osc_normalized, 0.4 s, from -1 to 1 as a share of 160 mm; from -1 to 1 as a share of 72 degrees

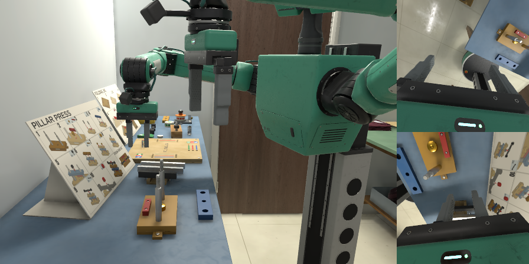R 600 -27 184, 1 0 -100, 96 -28 1, 35. L 539 375 348, 0 0 -100, 0 -100 0, 110. Base. Camera 707 829 431, -31 -92 -24, -95 32 2

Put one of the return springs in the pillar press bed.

[-0.004, -0.574, 0.139, 0.000, 0.000, 0.000, 0.37, 0.000, 0.000, 0.000, 0.000, 0.000, 0.000, -1.00, 0.000, 0.000, 0.000]
